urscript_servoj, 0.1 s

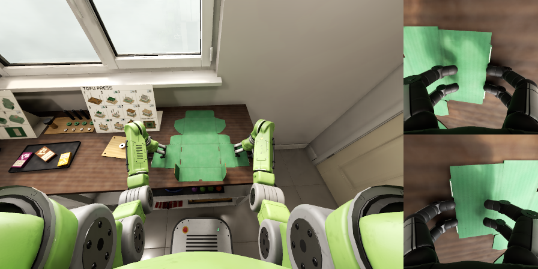R joints 12 0 36 64 144 129 32, 508 -248 4, 0 17 -99, -2 99 17, 46, tips 18 -33 131, 18 30 130, -18 30 130, -18 -32 131. L joints 15 3 27 72 141 133 29, 500 264 4, 0 -17 -99, -1 99 -17, 46, tips 18 33 131, 18 -30 131, -18 -30 131, -18 32 131. Torso joints 728. Base. Head 0 54. Camera 106 0 765, 59 0 -81, 0 -100 0
servoj([0.2149, 0.0072, 0.6337, 1.1135, 2.5089, 2.2434, 0.5645]) # right
rq_move(161) # right
set_thumb([0.018, -0.033, 0.131]) # right
set_index([0.018, 0.030, 0.130]) # right
set_middle([-0.018, 0.030, 0.130]) # right
set_ring([-0.018, -0.032, 0.131]) # right
servoj([0.2547, 0.0565, 0.4787, 1.2604, 2.4571, 2.3192, 0.5147]) # left
rq_move(162) # left
set_thumb([0.018, 0.033, 0.131]) # left
set_index([0.018, -0.030, 0.131]) # left
set_middle([-0.018, -0.030, 0.131]) # left
set_ring([-0.018, 0.032, 0.131]) # left
set_torso([0.728])
set_base([0.000, 0.000, 0.0000])
set_head([-0.0009, 0.9430])

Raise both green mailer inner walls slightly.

servoj([0.2065, -0.0164, 0.6830, 1.1300, 2.4711, 2.3142, 0.5340]) # right
rq_move(189) # right
set_thumb([0.018, -0.029, 0.130]) # right
set_ring([-0.018, -0.030, 0.131]) # right
servoj([0.2460, 0.0378, 0.5254, 1.2741, 2.4145, 2.3952, 0.4796]) # left
rq_move(190) # left
set_thumb([0.018, 0.029, 0.130]) # left
set_index([0.018, -0.029, 0.131]) # left
set_middle([-0.018, -0.029, 0.131]) # left
set_ring([-0.018, 0.031, 0.131]) # left
